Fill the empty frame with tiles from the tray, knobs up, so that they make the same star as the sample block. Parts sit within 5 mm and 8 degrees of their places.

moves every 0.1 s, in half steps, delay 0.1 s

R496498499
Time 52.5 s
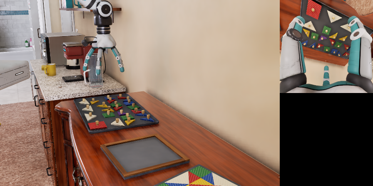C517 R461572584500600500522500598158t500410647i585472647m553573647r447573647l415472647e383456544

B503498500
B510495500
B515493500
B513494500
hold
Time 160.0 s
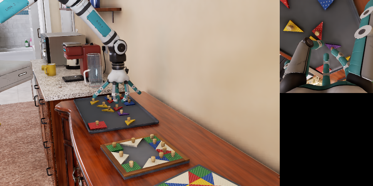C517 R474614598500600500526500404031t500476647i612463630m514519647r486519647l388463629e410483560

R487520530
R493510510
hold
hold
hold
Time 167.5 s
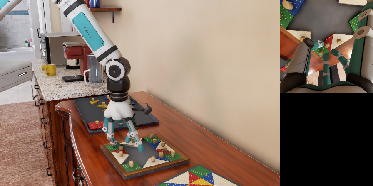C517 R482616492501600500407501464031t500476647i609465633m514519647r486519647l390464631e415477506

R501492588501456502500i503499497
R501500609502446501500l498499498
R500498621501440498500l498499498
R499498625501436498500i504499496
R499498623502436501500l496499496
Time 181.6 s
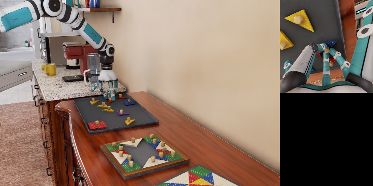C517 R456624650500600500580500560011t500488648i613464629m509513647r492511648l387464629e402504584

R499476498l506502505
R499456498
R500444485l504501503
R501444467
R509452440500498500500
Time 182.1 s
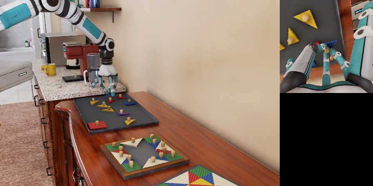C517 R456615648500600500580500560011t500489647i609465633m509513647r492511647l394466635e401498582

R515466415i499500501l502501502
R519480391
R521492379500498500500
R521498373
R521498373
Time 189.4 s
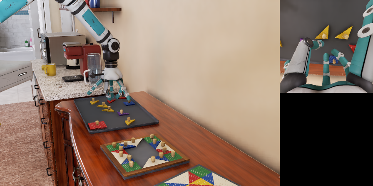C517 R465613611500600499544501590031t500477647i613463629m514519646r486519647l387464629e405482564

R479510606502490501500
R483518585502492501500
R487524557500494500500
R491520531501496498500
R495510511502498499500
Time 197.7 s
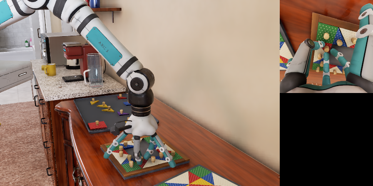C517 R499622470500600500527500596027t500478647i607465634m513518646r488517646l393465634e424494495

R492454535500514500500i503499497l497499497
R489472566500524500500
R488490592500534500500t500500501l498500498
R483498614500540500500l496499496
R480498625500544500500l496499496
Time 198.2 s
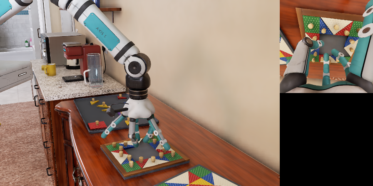C517 R497613483500600500544500590031t500476646i612464630m514519646r486519647l391464632e421485502

R481498628500548500500
R481498628502548501500l496499496
R479500627502548501500
R479498627502548501500
R481498628502548501500
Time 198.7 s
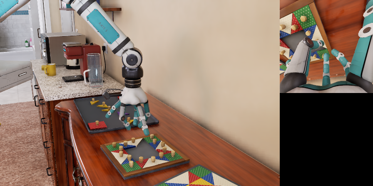C517 R492613519500600499578500562031t500476647i612463629m514519646r486519647l389464631e419479520

R482498626500548500500
R480498625500548500500
R479496627502548499500
R481496628502548499500
R482498626502546501500
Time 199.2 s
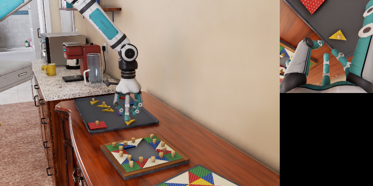C517 R487613554500600499598500522031t500476647i612463629m514519646r486519647l389464631e416478537

R480500625502546501500
R479498627502548501500
R481496628500548500500
R480498625500548500500
R479498627502548499500
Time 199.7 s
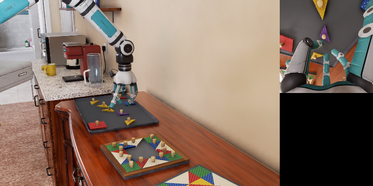C517 R482613590499600499597500477031t500476647i612463629m514519646r486519647l389464631e414483554

R481498628502548499500
R482498626502548501500
R480498625500548500500
R479498627501548498500
R480500623502546499500
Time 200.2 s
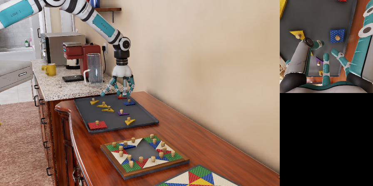C517 R477613625499600499577500437031t500476647i612463629m514519646r486519647l389464631e411495571

R482508609502540499500
R486518590502534499500
R488524561502524501500
R492520533500514500500
R496510513
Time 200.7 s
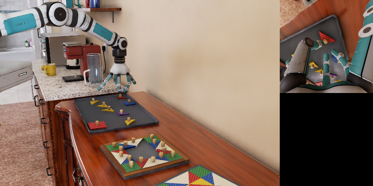C517 R473616651500600500552500415031t500476647i612463629m514519646r486519647l389464631e408515583

hold
R497496497502500499500
hold
hold
R497514497t500503500m499498500r502498500l498499498
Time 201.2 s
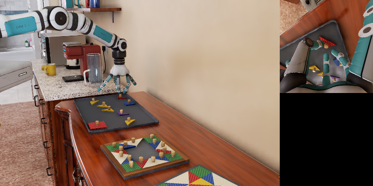C517 R472618654500600500549500413031t500476647i612463629m514519646r486519647l389464631e408517584

R497526497t500506500m497496500r503496500
R497526497
R499518498t500506500m497496500r503496500
R497510497t500506500m497496500r503496500
Rt500506500m497496500r503496500
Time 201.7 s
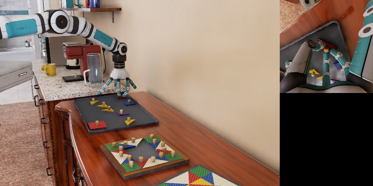C517 R472624654500600500549500413021t500482647i612463629m511516647r489515647l388464631e408521585

Rt500506500m497496500r503495500
Rt500506500m497495500r503495500
Rt500501499m497495500r501499499
Rt500504497i499500501m498497498r503496497l499500499
R497494497t500505497i497501503l501500501
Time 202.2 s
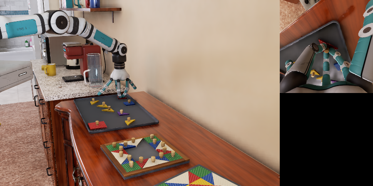C517 R472624654500600500549500413011t500488648i612463629m508511648r491512648l388464630e408521585

R499476498i496501504m499499498r502497498l502501502
R499456496i495502505l502501502
R498444485500496500500i495502504m498498498l502501502
R501444467500490500500i498501502
R507452442500480500500
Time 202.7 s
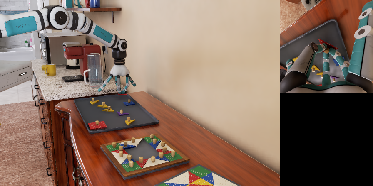C517 R473617653500600500550500413011t500489648i608465634m508512647r492512647l391465633e408515584

R512464416500470500500i499500501l501500501
R517480392500462500500i500500499
R518492380500458500500
R520498377498456501500
R520498377498456501500
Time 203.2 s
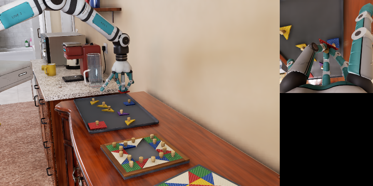C517 R477610630500600501573500432011t500489648i605466636m508512647r492512647l392465634e410495572

R522498377500456500500
R522496375500456500500
R520496375498456499500
R520498377498456499500
R520498377500456500500
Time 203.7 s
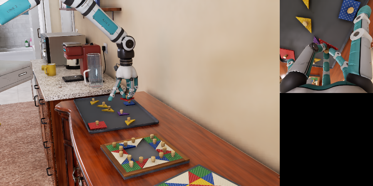C517 R484610596500600500594500467011t500489648i603467637m508512647r492512647l392465634e413484556

R520498377500456500500
R522496377500456500500
R520498377498456499500
R520498377498456499500
R522496377498456499500
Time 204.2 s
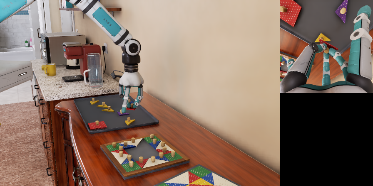C517 R491610562500600500600500508011t500489648i603467637m508512647r492512647l392465634e417480540

R520498377500456500500
R520498377500456500500
R520498375498456499500
R521498379499456498500
R518508391500460500500
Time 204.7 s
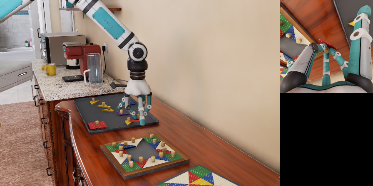C517 R497610532499600500590500544011t500489648i603467637m508512647r492512647l392465634e420481524

R513518406500466500500
R510522432498476499500
R506522460498486499500
R501514482
R498504493499498498500
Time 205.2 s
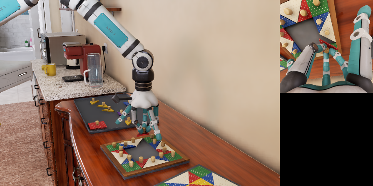C517 R502614507499600500571500570011t500489648i603467638m508512647r492512647l392465634e424487514

hold
R496496501500500500500
hold
hold
R497516497500498500500
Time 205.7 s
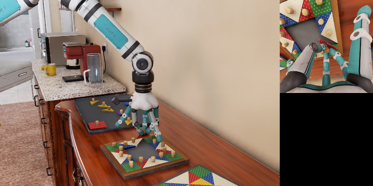C517 R502615506500600500571500571011t500489648i603467638m508512647r492512647l392465634e424487513

R495534496500496500500
R495536496
R496524499
R498510501
R496504505
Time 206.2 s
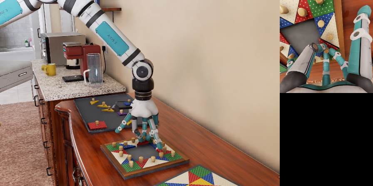C517 R502622506500600500569501572011t500489648i603467638m508512647r492512647l392465634e426491513

R498502506
R499502504
R498500501
hold
hold
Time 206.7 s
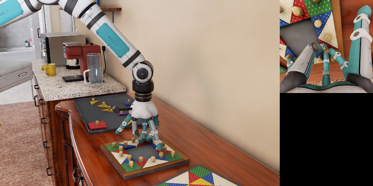C517 R502623507500600500569501572011t500489648i603467638m508512647r492512647l392465634e427492514

hold
R498498499
Rt500502499i502499498m499499500r501498499
R498500499500498500500t500501500i501500500m500500501r501500500
Rt500499500m500501500r500501500
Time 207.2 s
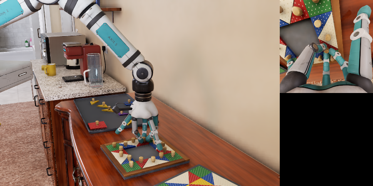C517 R502623507500600500569501572011t500488648i603467638m508512647r491512647l392465634e427492514

Rm501501500r499501500
Rt500499499m501501499
Rt500499500r499501500
Rt500495500m503504500r497504500
R497496497t500491499i505498496m505506500r496506499l498499498
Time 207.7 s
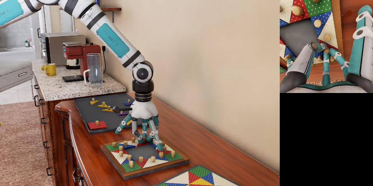C517 R502623507500600499569501573014t500487647i604467637m509513647r490513648l392465634e427492514

R497482497t500490499i507498494m506507500r495506499l496499497
R496464499i507497494m504504500r497504499l496499496
R495452511500506500500t500497500i504498496m501502500r499502500
R491450524500516500500m499500500
R485464552500534500500i503499497m499499500l498499498
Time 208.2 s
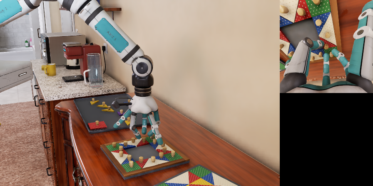C517 R501617508500600499570501571032t500476647i610464632m514520647r486519646l389464631e424488514

R477486579500554500500i504499497
R473496598500568500500
R470498610500574500500i502500498
R467498613502578501500i501500499
R467498613502580499500
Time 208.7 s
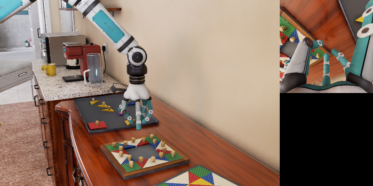C517 R496613530500600499596501528031t500476647i612463629m513519647r486520647l387463629e420481525

R470502608501576498500
R471512600500570500500
R476520583502558501500
R484522556502540501500
R490520528502522501500
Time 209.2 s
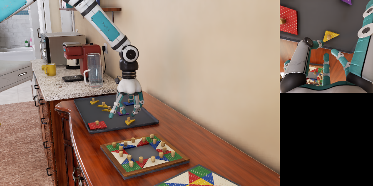C517 R488616559500600499593500462031t500476647i613464629m513519647r486520647l387463629e418481539

R493510508
R496500501501502498500
hold
R498496499500500500500
hold
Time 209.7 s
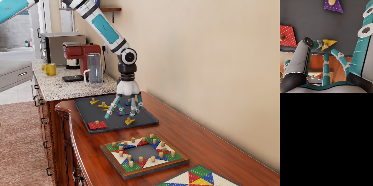C517 R486619563500600500588500453031t500476647i613464629m513519647r486520647l387463629e418483542

R499498498
hold
R497498497
R497498497
R497498497
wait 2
R497512497t500502500m499499500r501499500
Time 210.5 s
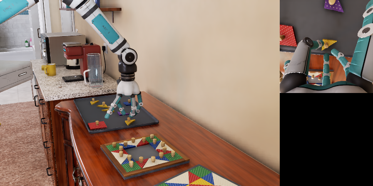C517 R487619563500600500588500453031t500476647i613464629m513519647r486520647l387463629e418483542

R497524497t500505500m497496500r503496500
R499526498t500505500
R498520499t500506500m497496500r503496500
R496510499t500506500m497496500r503496500
Rt500505500m497496500r503496500
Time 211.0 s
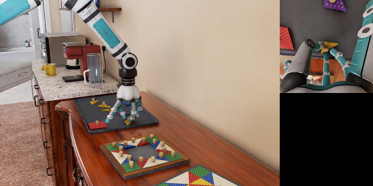C517 R487624562500600500588500453022t500481647i613464629m511515647r489516647l387463629e420486542

Rt500506500m497495500r503495500
Rt500506500m497495500r503495500
Rt500502500m498497500r503495500
Rt500502499m499498499r501498499
R498496499t500505497i498501502m497496497r502497498l502501502
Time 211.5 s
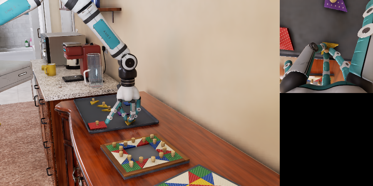C517 R487624562500600500588500453011t500487648i613464629m508511648r492511648l387463629e421486542

R498478499i495501504r502498498l505502505
R499456496i494502505l506502505
R496444484i494502505m498496498l505502504
R497444468500498500500
R501452440i497501503r502498498l503501502
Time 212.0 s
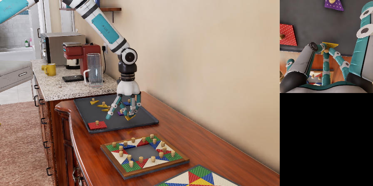C517 R487617561500600500588500453010t500487648i607465634m508511647r492511647l393465634e418481541

R501466413500496500500
R501482390500494500500
R501494377500494500500i500500499
R502498371500494500500
R500498371500494500500
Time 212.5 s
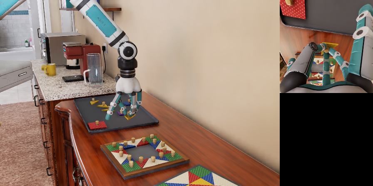C517 R487610540500600500590500456010t500488648i605466636m508511648r492511647l396466636e415475528

R500498373500494500500i499500501l501500501
R499500375498494499500
R500508385498494499500
R502516402
R499522431500498500500
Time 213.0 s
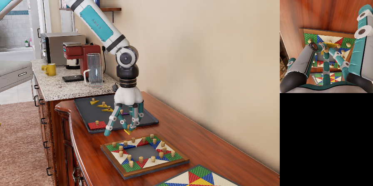C517 R489610503500600500593500462010t500488648i604466637m508511648r492511647l396466637e416477512

R498524458
R497512480498498499500
R497502495
hold
hold
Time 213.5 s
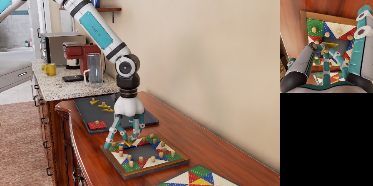C517 R489615492500600500593500464010t500488648i603466637m508511648r492511647l396466637e418480506

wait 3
R498498499
hold
hold
R496518499
R496536499
R498534499
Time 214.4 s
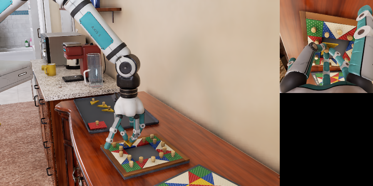C517 R489616493500600500593500464010t500488648i603466637m508511648r492511647l396466637e419481506

R498522499
R494514500
R491506502
R493500502
R496500501
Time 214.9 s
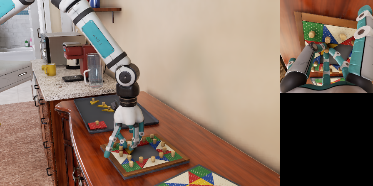C517 R489623493500600500593500464010t500488648i603466637m508511648r492511647l396466637e421485506

hold
hold
hold
R497498497t500502499m499498499r501499500
Rt500499500m499500500r500499500
R499500498m500501500r500501500
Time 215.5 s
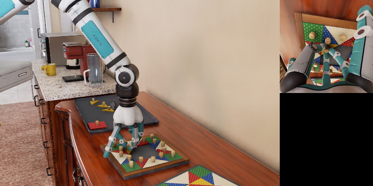C517 R488623493500600500593500464011t500487648i603466637m508511648r492511647l396466637e421485506

Rm501501500r499501500
Rt500499500
Rm501501500r499502500
Rt500494500i501500500m503504500r497504500l499500500
R496490499t500492499i505499496m504506499r495506499l495498496
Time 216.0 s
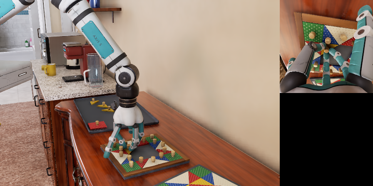C517 R489624493500600500593500464014t500485648i603466637m509513648r491513647l396466637e422485506

R496472499t500492499i507498494m505506499r495507499l494498495
R497456503500502500500i507498494r497504500
R493450517500508500500i505498495l497499498
R487456538500514500500i503499497
R478476567500522500500i502499498l496499497
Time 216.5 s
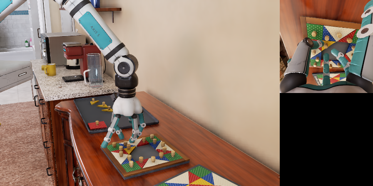C517 R488614496500600500592500460031t500477647i611464631m514519647r486519647l392465634e418480507

R473494592500532500500l495498495
R467500613500540500500
R463498625502542501500l497499497
R463498627502544501500
R463498625500544500500
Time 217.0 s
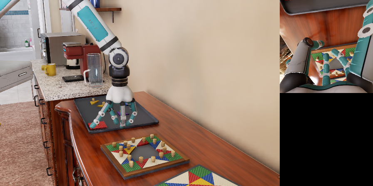C517 R480613525500600500573500432031t500476647i613463629m514519647r486519647l390464631e414473521

R463498627500544500500l497499497
R463498627502544501500
R463498625502544501500
R465498625502544501500
R465498627502544499500
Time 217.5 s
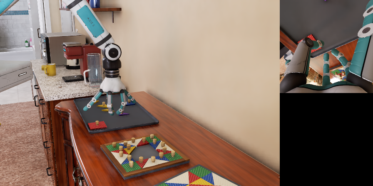C517 R471613556500600499543499410031t500476647i613463629m514519647r486519647l389464631e409471538

R463498627502544499500
R463498627502544501500
R463498625502546501500
R463498625500546500500
R464500621500542500500
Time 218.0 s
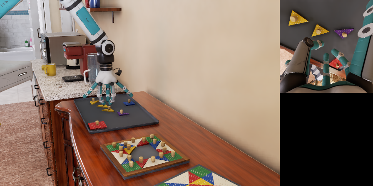C517 R461613591500600500502500400031t500476647i613463629m514519647r486519647l389464630e404474555

R468510609502538499500
R474518588502532499500
R481524557502522501500
R489520530502512501500
R495510511
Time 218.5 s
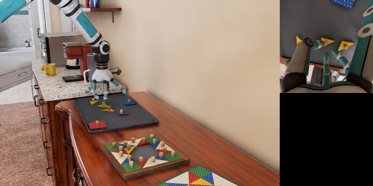C517 R453618619500600500469499405031t500476647i613463629m514519647r486519647l389464630e401481569

hold
hold
hold
hold
R498512499t500503500m498498500r502497500l499500499
R498524499t500506500m497496500r503496500
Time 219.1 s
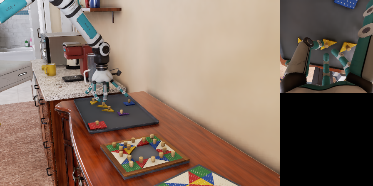C517 R453619620500600500469500405031t500476647i613463629m514519647r486519647l389464630e401482570

R499526498m497496500r503496500
R497520497t500506500m497496500r504495500l498499498
R497510497t500506500m497496500r503495500
Rt500506500m497496500r504495500
Rt500506500m497495500r504495500
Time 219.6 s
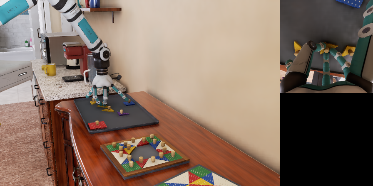C517 R453624620500600500469500405015t500486647i613463629m510514647r491512647l389464631e403486572

Rt500506499m496495499r504495499
Rt500500499m498497499r501499499
Rt500504497i498501502m498497498r503496497l500501500
R498496499i495502504m498498498l502501501
R498476499i494502505l502501502
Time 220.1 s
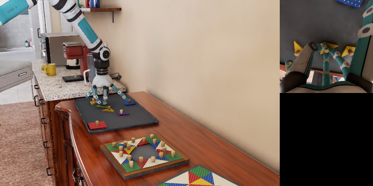C517 R453624620500600500469500405011t500487647i612464630m508511647r492511648l389464631e403486572

R499456496i495502504l501500501
R503444484
R509444469i497501503
R521452444
R533466416500498500500i497501502r502496498l501500501
